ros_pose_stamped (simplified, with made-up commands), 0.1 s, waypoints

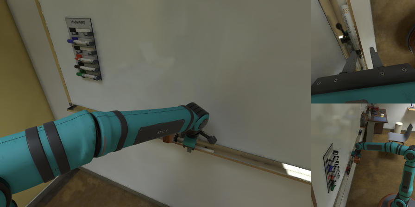R 709 -48 892, 27 11 -96, -90 -33 -29, 36. Camera 221 -278 1432, 63 59 -52, 69 -73 1
pose: {position: {x: 0.7095, y: -0.0480, z: 0.8916}, orientation: {x: -0.812, y: 0.564, z: -0.084, w: 0.123}}
gripper: {position: 0.0361}

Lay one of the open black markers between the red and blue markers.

pose: {position: {x: 0.7274, y: -0.0795, z: 0.9100}, orientation: {x: -0.811, y: 0.566, z: -0.084, w: 0.122}}
